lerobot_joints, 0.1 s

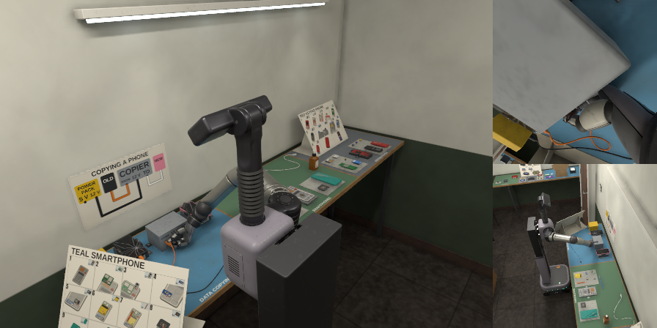R joints 99 30 35 79 17 -33 70, 553 -20 43, 22 97 -6, -7 -4 -100, 2, tips 11 30 104, 19 44 105, 4 45 105, -9 36 47. Torso joints 813. Base. Camera -450 508 917, 63 -64 -44, -72 -69 -5
{"j1.pos": 99.2, "j2.pos": 29.6, "j3.pos": 35.3, "j4.pos": 78.9, "j5.pos": 17.4, "j6.pos": -32.9, "j7.pos": 69.6, "grip.pos": 2, "thumb_x.pos": 11.2, "thumb_y.pos": 30.2, "thumb_z.pos": 104.1, "index_x.pos": 19.5, "index_y.pos": 43.7, "index_z.pos": 104.8, "middle_x.pos": 4.4, "middle_y.pos": 45.1, "middle_z.pos": 104.6, "ring_x.pos": -9.1, "ring_y.pos": 36.5, "ring_z.pos": 46.6, "t1.pos": 812.8, "forward.pos": 0.0, "left.pos": 0.0, "turn_left.pos": 0.0}

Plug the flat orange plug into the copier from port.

{"j1.pos": 99.0, "j2.pos": 29.0, "j3.pos": 35.4, "j4.pos": 77.7, "j5.pos": 17.7, "j6.pos": -33.1, "j7.pos": 70.0, "grip.pos": 0, "thumb_x.pos": 19.5, "thumb_y.pos": 63.7, "thumb_z.pos": 85.3, "index_x.pos": 15.3, "index_y.pos": 25.3, "index_z.pos": 94.5, "middle_x.pos": 4.1, "middle_y.pos": 29.8, "middle_z.pos": 95.4, "ring_x.pos": -9.1, "ring_y.pos": 36.5, "ring_z.pos": 46.5, "t1.pos": 812.8, "forward.pos": 0.0, "left.pos": 0.0, "turn_left.pos": 0.0}
